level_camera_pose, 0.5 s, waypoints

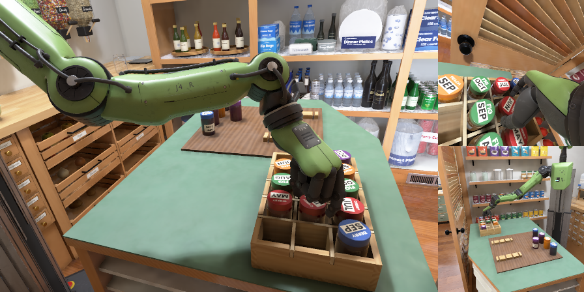R 137 307 369, 0 100 -1, 54 -1 -84, 34, tips 15 13 124, 15 81 126, 7 44 68, -10 42 60. Base. Camera 1293, -4 46 89, 100 8 0
R534577342500600499554499416034t500500500i500500500m500500500r500500500 B500500500

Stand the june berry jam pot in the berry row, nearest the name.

R529566355496600497562500421035t500499500m500500505r500498506
